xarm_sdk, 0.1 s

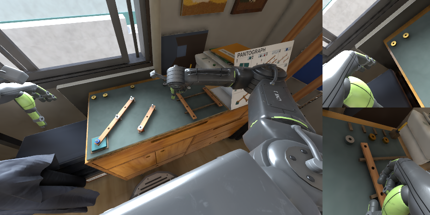R 474 -261 59, 0 1 -100, 72 -70 0, 19, tips 17 23 106, 17 71 107, 7 43 74, -10 40 66, -22 39 60. L 440 251 206, 0 0 -100, -100 0 0, 96, tips 15 12 123, 21 -106 124, 4 -106 125, -13 -107 122, -28 -104 102. Base. Head -21 51. Camera 93 -27 494, 59 -23 -78, -36 -93 0
right.set_servo_cartesian([473.8, -261.5, 58.8, -179.9, -0.5, 45.7])
right.set_gripper_position(167)
right.move_thumb(16.8, 23.3, 106.2)
right.move_index(17.1, 70.9, 107.2)
right.move_middle(6.5, 43.4, 74.4)
right.move_ring(-10.1, 40.5, 65.9)
right.move_little(-21.6, 39.3, 60.0)
left.set_servo_cartesian([439.9, 250.7, 206.3, 179.9, -0.1, -90.1])
left.set_gripper_position(850)
left.move_thumb(15.0, 12.0, 123.1)
left.move_index(21.1, -105.6, 124.2)
left.move_middle(4.0, -106.2, 125.3)
left.move_ring(-12.6, -106.9, 121.5)
left.move_little(-28.1, -104.4, 102.2)
base.move(0.0, 0.0, 0.0)
head.move(-21.3, 51.0)

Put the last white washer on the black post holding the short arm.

right.set_servo_cartesian([496.6, -307.7, 54.7, -180.6, -0.2, 31.2])
right.set_gripper_position(169)
right.move_thumb(16.8, 23.1, 106.2)
right.move_index(17.1, 71.0, 107.1)
right.move_middle(6.5, 43.4, 74.6)
right.move_ring(-10.1, 40.5, 65.5)
right.move_little(-21.4, 39.3, 60.0)
left.set_servo_cartesian([439.9, 250.6, 206.3, 179.9, -0.1, -90.1])
head.move(-21.2, 51.0)
